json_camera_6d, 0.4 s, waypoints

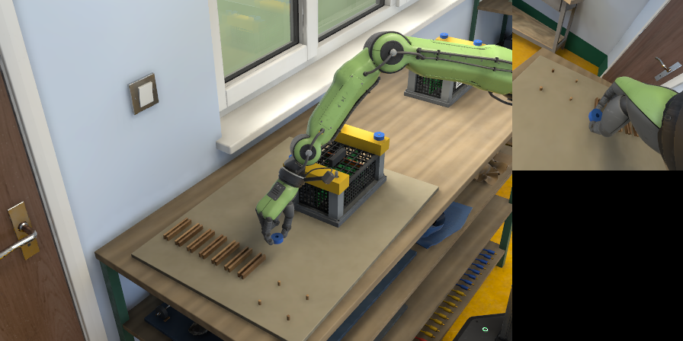R 51 158 1466, 6 83 55, -80 37 -48, 12, tips 15 28 124, 15 67 125, 7 45 63, -10 43 56. Base. Camera 1037, -6 -83 -55
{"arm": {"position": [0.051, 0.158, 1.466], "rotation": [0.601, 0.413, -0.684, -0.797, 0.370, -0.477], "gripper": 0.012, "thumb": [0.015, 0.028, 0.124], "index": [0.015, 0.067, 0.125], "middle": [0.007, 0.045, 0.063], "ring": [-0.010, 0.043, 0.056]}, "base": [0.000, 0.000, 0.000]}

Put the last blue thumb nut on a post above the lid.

{"arm": {"position": [0.063, 0.083, 1.413], "rotation": [0.896, 0.205, -0.394, -0.441, 0.522, -0.730], "gripper": 0.000, "thumb": [0.016, 0.037, 0.121], "index": [0.016, 0.058, 0.122], "middle": [0.007, 0.045, 0.063], "ring": [-0.010, 0.042, 0.056]}, "base": [0.000, 0.000, 0.000]}
